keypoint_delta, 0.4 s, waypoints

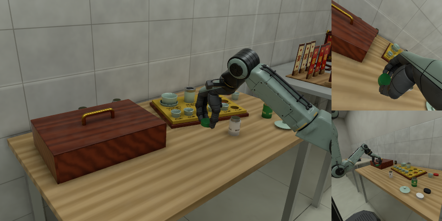R 158 421 906, -1 100 2, -37 -2 93, 38, tips 19 26 148, 31 82 150, 8 83 150, -14 51 68. Base. Camera 555, 1 40 92, 100 -3 0

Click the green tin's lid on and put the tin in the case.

R586495615492499513511499489t503537489i497481495m499482494r500499500 B500500500
